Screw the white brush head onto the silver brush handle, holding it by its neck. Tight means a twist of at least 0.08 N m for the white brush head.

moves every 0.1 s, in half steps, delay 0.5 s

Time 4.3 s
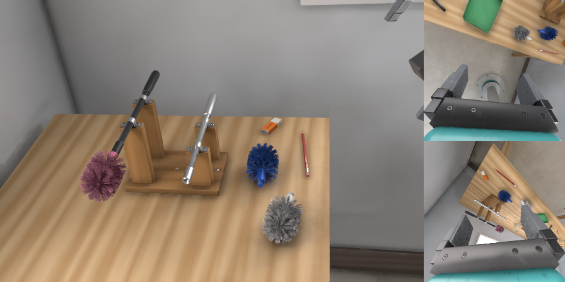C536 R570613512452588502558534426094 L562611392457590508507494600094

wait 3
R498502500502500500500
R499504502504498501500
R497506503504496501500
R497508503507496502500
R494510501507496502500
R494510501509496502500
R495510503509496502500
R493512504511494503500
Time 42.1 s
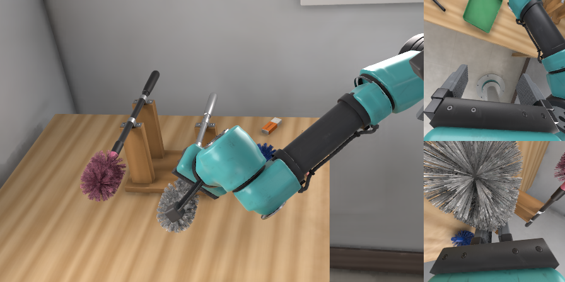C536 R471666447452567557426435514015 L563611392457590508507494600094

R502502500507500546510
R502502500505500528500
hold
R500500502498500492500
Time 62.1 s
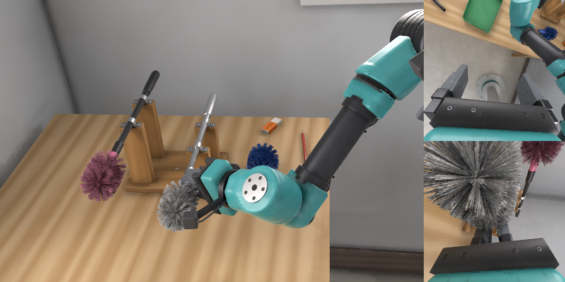C536 R472666447424523561474403504014 L562611392457590508507494600094

R500500500497500497500
R502500501496500484500
R502498501494500468500
R499496502492500452500
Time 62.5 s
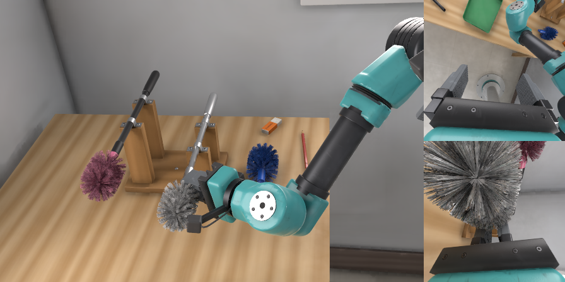C536 R472666447423515562483402503014 L562611392457590508507494600094

R498496500489500439500
R500498498488500437500
R498496499490500443500
R497500497491500455500
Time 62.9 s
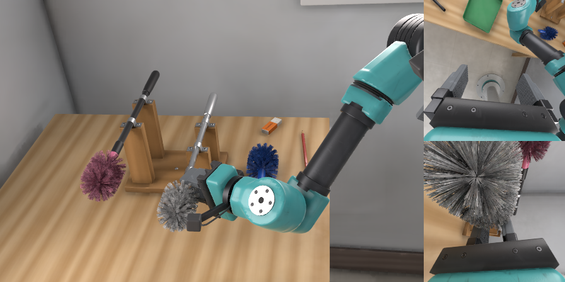C536 R472666447424523561475403505024 L562611392457590508507494600094

R499500496494500468476
R501500498498500484500
hold
R500500502502502508500
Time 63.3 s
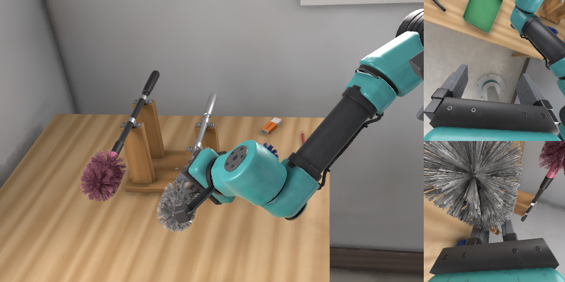C536 R471665447442557559437424511024 L562611392457590508507494600094

R500500502504502517500
R500500502506502533500
R502502501508502548500
R502502501510500557500
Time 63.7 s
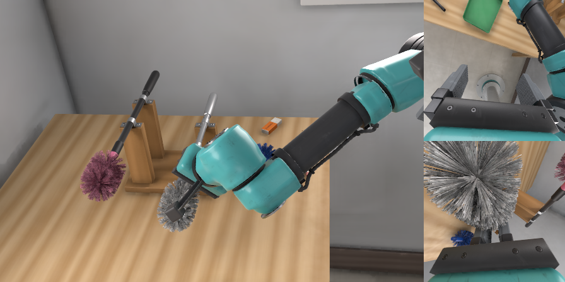C536 R471665447454569556423438514015 L562611392457590508507494600094

R502502501512500563500
R502502501508500558500
R502502501507500544510
R502502501503500528500
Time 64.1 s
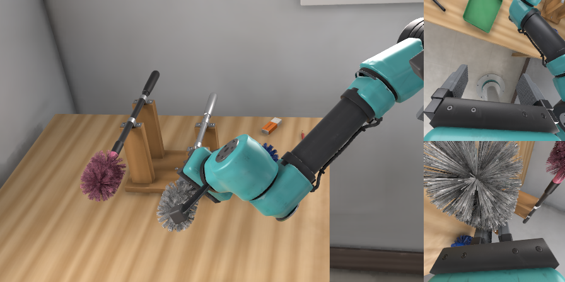C536 R471666447440554559440421511015 L562611392457590508507494600094

hold
R500500500498500492500
R500498500496500476500
R500496502494502458500
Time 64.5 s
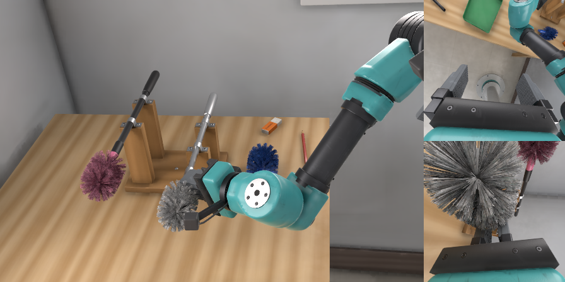C536 R472666447424520562478403503019 L562611392457590508507494600094

R499496502490502443500
R500496498488500437500
R500498498489500439500
R499500496489500449500
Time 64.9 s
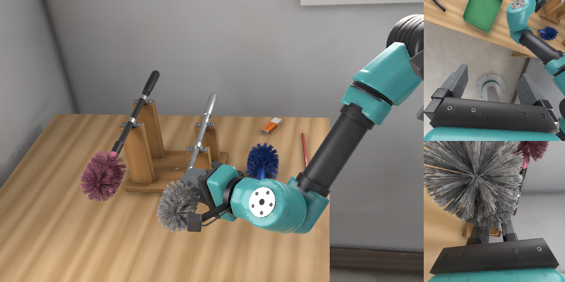C536 R472666447424520561477403504025 L562611392457590508507494600094

R499500496493500463500
R500500500496500476476
hold
R500500500501500504500
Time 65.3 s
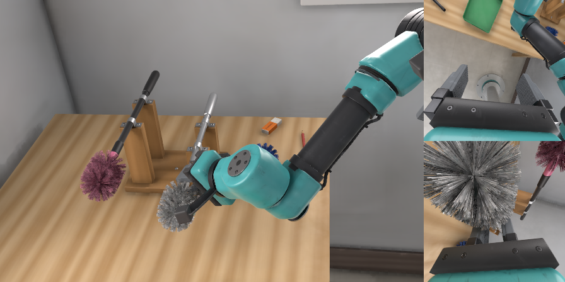C536 R472665447440553559440421511025 L562611392457590508506494600094

R500500500503500514500
R500500500507500527500
R500502500509500543500
R500502502510500555500
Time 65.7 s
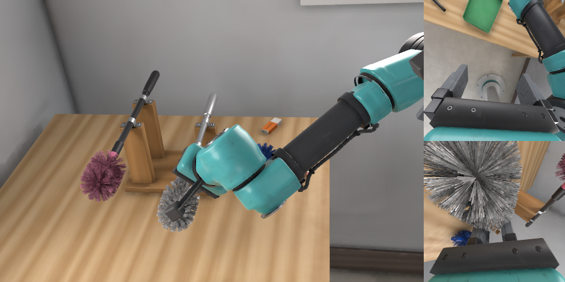C536 R471665447455570556423438514019 L562611392457590508507494600094

R500502502511500559500
R500504500511500559500
R500502500509500551500
R502502500505500536510
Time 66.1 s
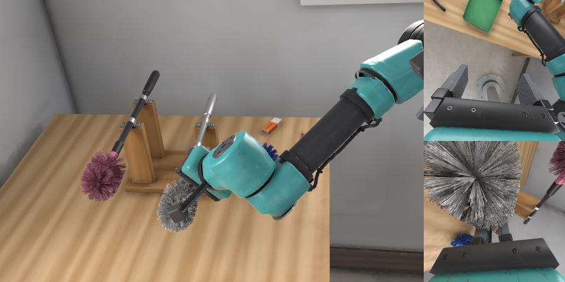C536 R472666447442556559437423511015 L563611392457590508507494600094

R500502500502500516500
R500500500500500498500
R500500502496500483500
R500498502493500465500
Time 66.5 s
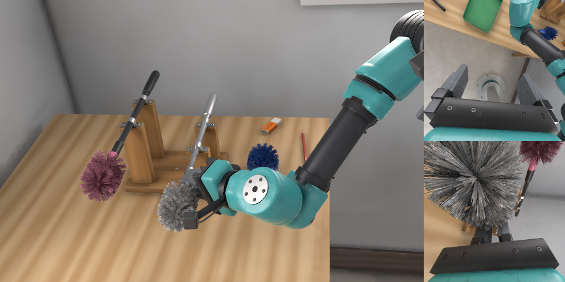C536 R472666447425525562472404505015 L562611392457590508507494600094

R500496502491500449500
R500494500489500439500
R498496499488500437500
R498498499490500443500
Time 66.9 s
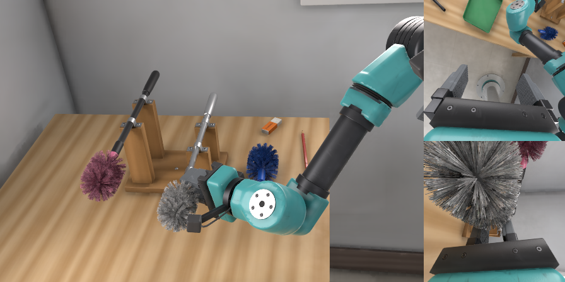C536 R472666447424521562477403504025 L562611392457590508507494600094

R499500496491500457500
R500500498495500472500
R500500500499500486500
hold
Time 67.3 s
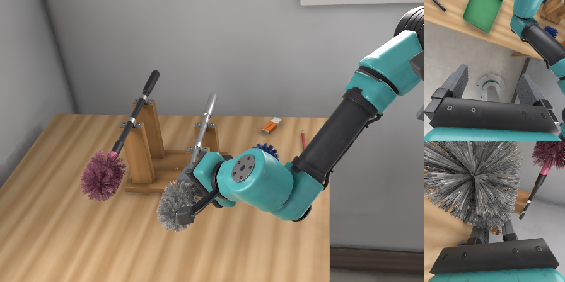C536 R472665447437550560444418510025 L562611392457590508507494600094

R500500500500502500500
hold
hold
R500500500500500500475
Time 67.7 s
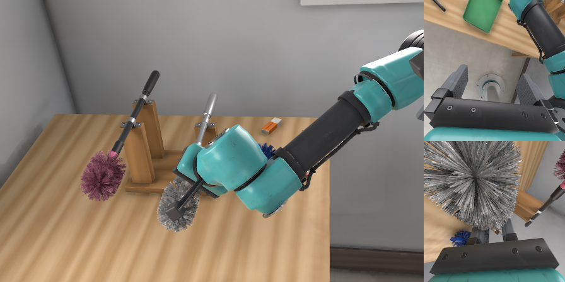C536 R471665447455569556423438514025 L562611392457590508507494600094

R500500500500500502500
R500500500502500510500
R500500502503500522500
R500500502507500537500
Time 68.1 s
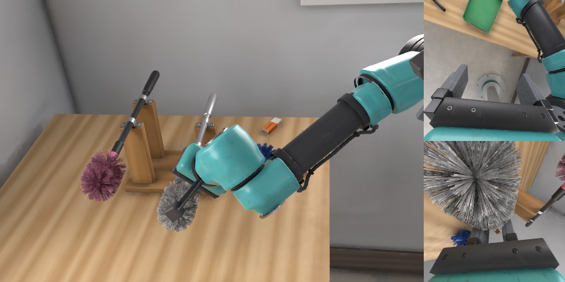C536 R471665447455569556423438514025 L562611392457590508507494600094

R502502501510500549500
R502502501510500557500
R502502501511500561500
R502502501510500555500
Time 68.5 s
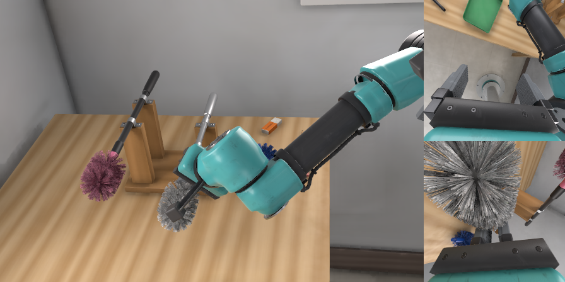C536 R471665447451566557426434514015 L562611392457590508507494600094

R502502501507500544510
R502502500504500524500
hold
R500498502497500488500
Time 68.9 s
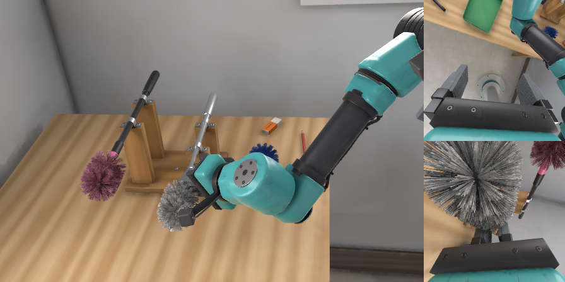C536 R472666447428533561463407506015 L562611392457590508507494600094

R500498502495500472500
R499496502493502454500
R499498502489502441500
R500496498487500437500
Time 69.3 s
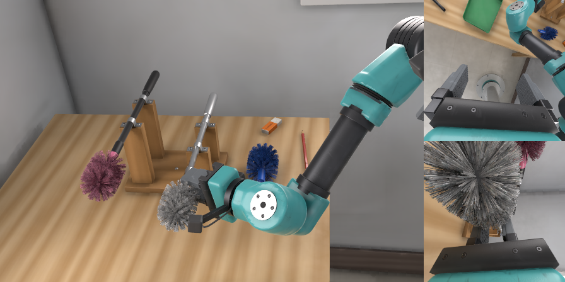C536 R472666447423515562483402503025 L563611392457590508507494600094

R498496499487500441500
R499498496490500451500
R499500496493500465475
R500500498497500480500
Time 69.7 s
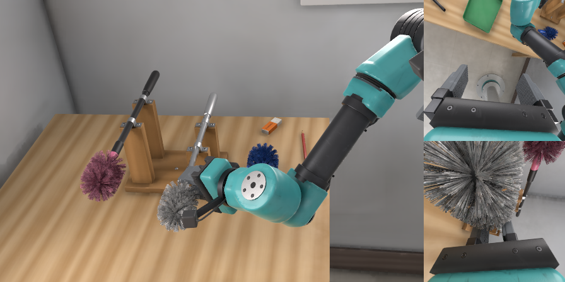C536 R472666448430537561458409507025 L562611392457590508507494600094

hold
R500500500501500506500
R500500502504500516500
R500500502507500529500
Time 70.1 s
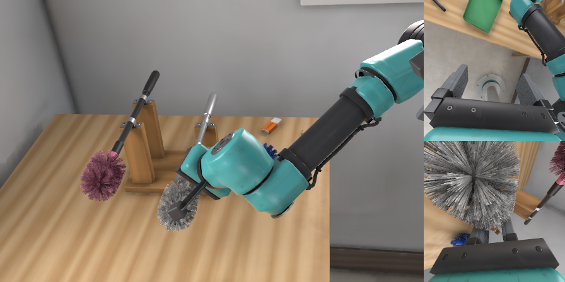C536 R471665447453568556425436514023 L563611392457590508506494600094

R502502501509502545500
R502502501510502557500
R502502501510500564500
R502502501509500560500
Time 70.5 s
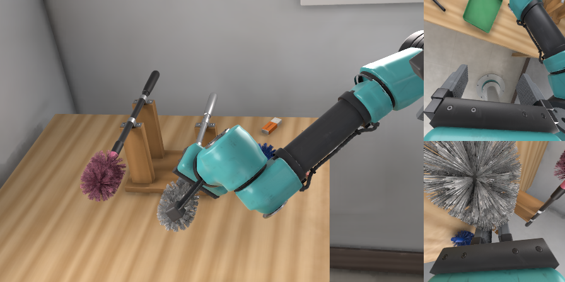C536 R471665447452567556425435514015 L562611392457590508507494600094

R502502501507500546500
R502502501503500530510
R502500501501500514500
R502500501499502496500
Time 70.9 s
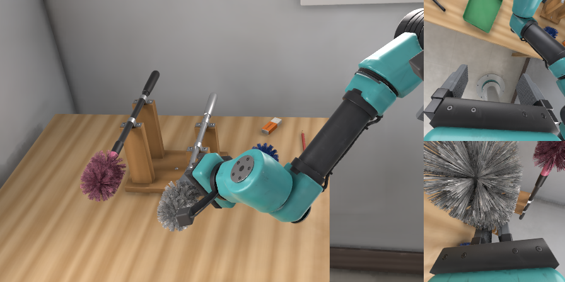C536 R472666447432541561454412508015 L562611392457590508507494600094

R500500500497502478500
R498498500493500463500
R499496502491500447500
R500494500488500437500
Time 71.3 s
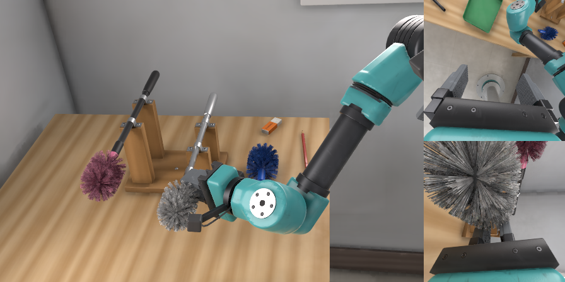C536 R472666447423516561483402503025 L562611392457590508507494600094

R500496498488500437500
R498498499488500445500
R499500496492500461500
R500500498496500474476
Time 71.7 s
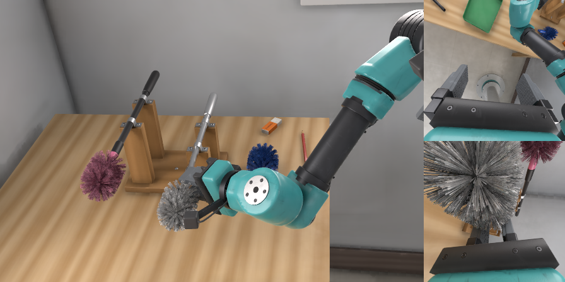C536 R472666448428533561463407507025 L562611392457590508507494600094

hold
R500502500500500502500
R502500500503502512500
R502500501506502523500
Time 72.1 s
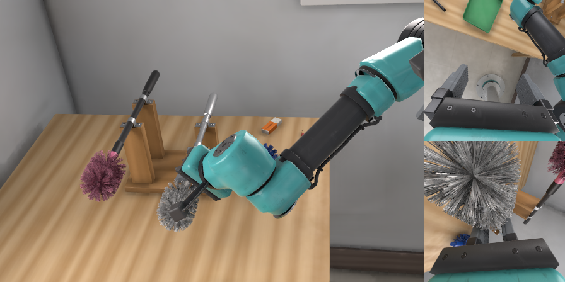C536 R471665447449565557428432513025 L562611392457590508506494600094

R502500501508500539500
R502502501509500551500
R502502501509500562500
R502502501510502564500
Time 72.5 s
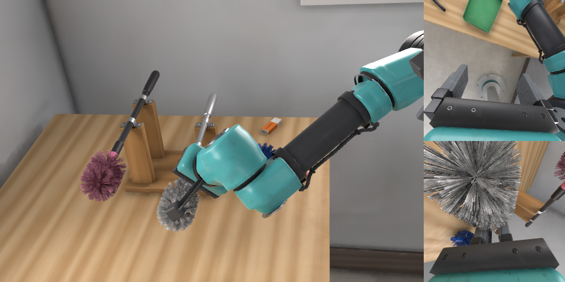C536 R471665447453568556424436514015 L562611392457590508507494600094

R502502501509500551500
R502502501506500540500
R502502501503500522500
hold
